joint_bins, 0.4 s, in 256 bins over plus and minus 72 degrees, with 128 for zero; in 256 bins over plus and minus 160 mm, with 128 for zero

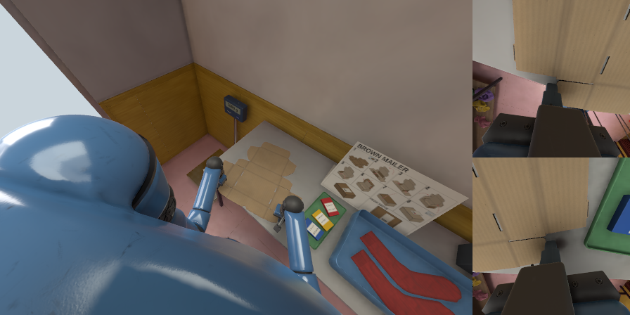R joints -28 -2 98 -1 -96 25, 383 -55 12, 1 -1 -100, 5 -100 1, 0. L joints 20 -6 102 -1 -96 -22, 379 327 12, 0 1 -100, -4 -100 -1, 0. Torso joints 722. Base. Camera 92 37 856, 49 29 -82, 51 -86 0

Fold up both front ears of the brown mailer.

122 119 139 121 137 135 0 132 120 138 135 138 124 0 128 128 128 128
